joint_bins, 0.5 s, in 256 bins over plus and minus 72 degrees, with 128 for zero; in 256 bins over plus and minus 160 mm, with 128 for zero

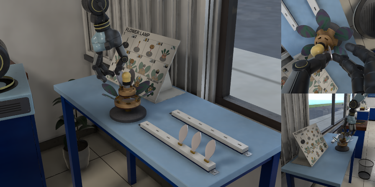R joints -2 5 0 140 -2 23 -158, 509 13 199, 23 -1 -97, -93 31 -22, 0, tips 0 -3 173, 30 51 178, 0 17 176, -30 51 178. Torso joints 504. Base. Camera 133 -1178 640, 34 85 -40, 92 -38 -3

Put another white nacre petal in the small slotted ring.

126 128 127 132 124 121 133 0 128 128 128 128 128 128 128 128 128 128 128 128 128 128 128 128
